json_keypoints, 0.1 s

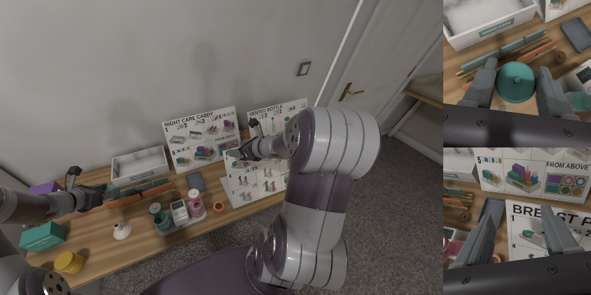R 442 -272 317, 73 26 -63, 34 -94 1, 58. L 497 226 241, 57 -43 -70, -61 -80 -1, 50. Base. Camera 17 -31 818, 65 -27 -71, -38 -93 0
{"right": {"points": [354.8, -302.8, 393.0, 428.8, -234.8, 316.6, 455.7, -308.5, 317.4]}, "left": {"points": [427.9, 277.7, 324.3, 475.7, 198.4, 240.3, 517.9, 253.8, 240.9]}, "base": [0.0, 0.0, 0.000]}

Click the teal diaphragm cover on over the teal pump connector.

{"right": {"points": [354.8, -302.8, 393.1, 428.9, -234.8, 316.7, 455.8, -308.5, 317.5]}, "left": {"points": [387.4, 258.4, 324.2, 429.7, 178.3, 240.1, 470.3, 222.2, 239.9]}, "base": [0.0, 0.1, 0.000]}
